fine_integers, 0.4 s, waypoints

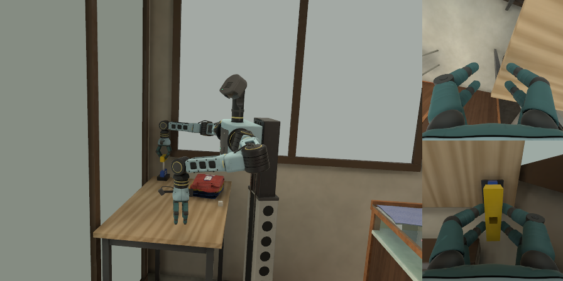R 412 -624 963, 0 -1 -100, 97 -25 1, 19, tips 18 -17 130, 19 19 130, -19 19 130, -19 -17 130. L 358 356 918, 1 0 -100, 0 -100 0, 45, tips 18 30 131, 19 -31 131, -19 -31 131, -19 31 131. Base. Camera 448 1626 1450, -16 -97 -16, -99 15 4
41227,-62403,96282,24728,19232,-19,1922,1831,-1663,12967,1857,1880,13002,-1857,1856,13040,-1857,-1692,13014,35816,35607,91758,-31409,24,-105,4479,1817,3038,13114,1857,-3062,13107,-1857,-3101,13101,-1857,3081,13112,0,0,0

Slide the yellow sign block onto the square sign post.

41088,-62757,96047,24686,19214,-98,467,1831,545,11961,1857,-1658,11023,-1857,-1735,10941,-1857,1729,10961,35807,35664,91737,-31424,25,-102,4459,1817,3017,13112,1857,-3054,13102,-1857,-3108,13128,-1857,3111,13104,32,15,7
